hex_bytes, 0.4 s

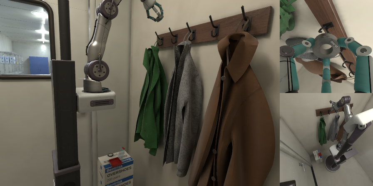R 105 -307 986, 67 61 42, 72 -39 -57, 42, tips 0 -28 122, 24 14 122, -23 13 122. Camera 1349, 1 16 99, 100 -3 0

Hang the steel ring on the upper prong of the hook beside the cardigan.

7EF8377F77E080981EC5380080080080080080080180D80C
